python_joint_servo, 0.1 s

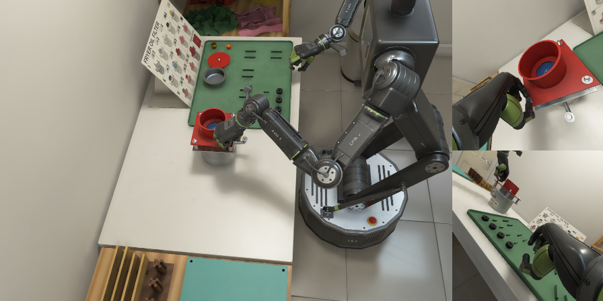R joints -3 75 -62 126 -79 -34 125, 316 -204 825, 49 29 -82, 71 41 57, 11, tips 17 29 106, 17 66 108, 7 43 74, -9 41 66, -21 39 59. L joints 36 36 -33 105 25 -88 44, 536 241 911, -1 0 -100, -99 -17 1, 3, tips 17 -33 107, 18 -58 109, 7 -43 71, -10 -40 63, -22 -39 57. Torso joints 446. Base. Camera 331 1073 2087, 15 -56 -82, -99 -12 -9
right.servo_j([-0.055, 1.311, -1.075, 2.194, -1.374, -0.597, 2.174])
right.gripper.move(0.011)
right.move_thumb(0.017, 0.029, 0.106)
right.move_index(0.017, 0.066, 0.108)
right.move_middle(0.007, 0.043, 0.074)
right.move_ring(-0.009, 0.041, 0.066)
right.move_little(-0.021, 0.039, 0.059)
left.servo_j([0.632, 0.633, -0.577, 1.833, 0.437, -1.528, 0.763])
left.gripper.move(0.003)
left.move_thumb(0.017, -0.033, 0.107)
left.move_index(0.018, -0.058, 0.109)
left.move_middle(0.007, -0.043, 0.071)
left.move_ring(-0.010, -0.040, 0.063)
left.move_little(-0.022, -0.039, 0.057)
torso.move(0.446)
base.move(0.000, 0.000, 0.000)

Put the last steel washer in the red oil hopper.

left.gripper.move(0.007)
left.move_thumb(0.017, -0.029, 0.108)
left.move_index(0.017, -0.061, 0.109)
left.move_little(-0.021, -0.039, 0.057)
